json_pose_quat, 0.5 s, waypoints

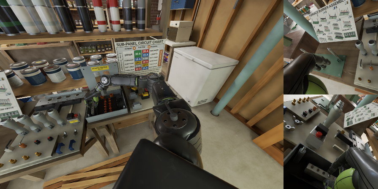R 569 -302 877, 9 14 -99, 70 70 16, 1, tips 15 37 124, 16 61 125, 7 45 62, -10 43 56, -22 42 51. L 574 137 1146, 0 0 -100, -100 0 0, 96, tips 15 12 123, 21 -106 124, 4 -106 125, -13 -107 122, -28 -104 102. Base. Head -61 40. Camera 65 -76 1356, 37 -67 -64, -88 -48 0
{"right": {"position": [0.569, -0.302, 0.877], "rotation": [0.014, 0.382, 0.921, 0.080], "gripper": 0.001, "thumb": [0.015, 0.037, 0.124], "index": [0.016, 0.061, 0.125], "middle": [0.007, 0.045, 0.062], "ring": [-0.010, 0.043, 0.056], "little": [-0.022, 0.042, 0.051]}, "left": {"position": [0.574, 0.137, 1.146], "rotation": [0.001, 0.708, -0.707, -0.001], "gripper": 0.096, "thumb": [0.015, 0.012, 0.123], "index": [0.021, -0.106, 0.124], "middle": [0.004, -0.106, 0.125], "ring": [-0.013, -0.107, 0.122], "little": [-0.028, -0.104, 0.102]}, "base": [0.000, 0.000, 0.000], "head": [-1.066, 0.697]}

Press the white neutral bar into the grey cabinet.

{"right": {"position": [0.570, -0.303, 0.872], "rotation": [-0.004, 0.383, 0.919, 0.088], "gripper": 0.000, "thumb": [0.017, 0.048, 0.120], "index": [0.018, 0.049, 0.122], "ring": [-0.011, 0.042, 0.056], "little": [-0.021, 0.042, 0.051]}}
